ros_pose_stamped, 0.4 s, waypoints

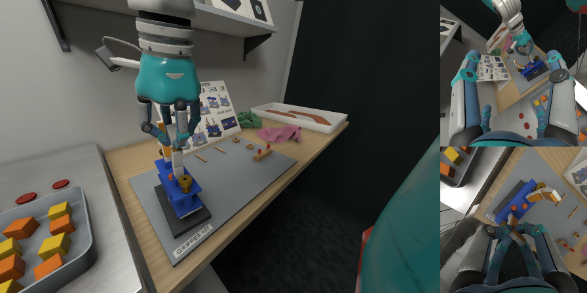R 370 -157 1077, 23 -2 -97, -14 -99 -1, 11, tips 0 -12 123, 12 0 121, 0 13 123, -12 0 122. L 419 93 1265, 1 -89 -46, -100 -1 0, 126, tips 0 73 123, 73 0 123, 0 -73 123, -73 0 123. Base. Head -42 28. Camera 144 -61 1184, 66 -59 -47, -67 -74 0
right_pose: {position: {x: 0.3698, y: -0.1572, z: 1.0772}, orientation: {x: 0.991, y: -0.071, z: 0.116, w: 0.003}}
right_gripper: {position: 0.0114}
right_thumb: {thumb_x: 0.0000, thumb_y: -0.0117, thumb_z: 0.1228}
right_index: {index_x: 0.0120, index_y: 0.0000, index_z: 0.1215}
right_middle: {middle_x: 0.0000, middle_y: 0.0131, middle_z: 0.1230}
right_ring: {ring_x: -0.0120, ring_y: 0.0000, ring_z: 0.1218}
left_pose: {position: {x: 0.4187, y: 0.0925, z: 1.2653}, orientation: {x: 0.606, y: -0.602, z: 0.369, w: 0.367}}
left_gripper: {position: 0.1261}
left_thumb: {thumb_x: 0.0000, thumb_y: 0.0727, thumb_z: 0.1231}
left_index: {index_x: 0.0728, index_y: 0.0000, index_z: 0.1231}
left_middle: {middle_x: 0.0000, middle_y: -0.0728, middle_z: 0.1231}
left_ring: {ring_x: -0.0728, ring_y: 0.0000, ring_z: 0.1231}
base: {forward: 0.0000, left: 0.0000, turn_left: 0.000}
head: {pan: -0.733, tilt: 0.487}

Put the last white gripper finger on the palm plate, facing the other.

right_pose: {position: {x: 0.3697, y: -0.1575, z: 1.0669}, orientation: {x: 0.991, y: -0.071, z: 0.116, w: 0.003}}
right_gripper: {position: 0.0004}
right_thumb: {thumb_x: 0.0000, thumb_y: 0.0099, thumb_z: 0.1079}
right_index: {index_x: -0.0130, index_y: 0.0000, index_z: 0.1045}
right_middle: {middle_x: 0.0000, middle_y: -0.0188, middle_z: 0.0980}
right_ring: {ring_x: 0.0121, ring_y: 0.0000, ring_z: 0.1057}
left_pose: {position: {x: 0.4189, y: 0.0926, z: 1.2652}, orientation: {x: 0.605, y: -0.602, z: 0.369, w: 0.367}}
base: {forward: -0.0003, left: 0.0000, turn_left: 0.000}
